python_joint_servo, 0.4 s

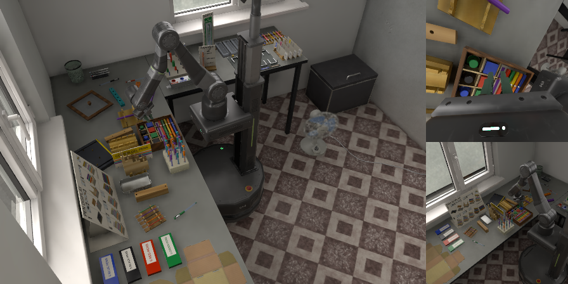R joints 0 39 105 -8 52 71, 414 -92 93, -26 -11 -96, -87 -40 29, 15. Torso joints 415. Base. Camera 735 1463 1514, -28 -63 -72, -90 43 -2
arm.servo_j([0.005, 0.678, 1.828, -0.147, 0.907, 1.244])
arm.gripper.move(0.015)
torso.move(0.415)
base.move(0.000, 0.000, 0.000)

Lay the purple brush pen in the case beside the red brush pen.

arm.servo_j([0.093, 0.681, 1.808, -0.211, 0.807, 0.909])
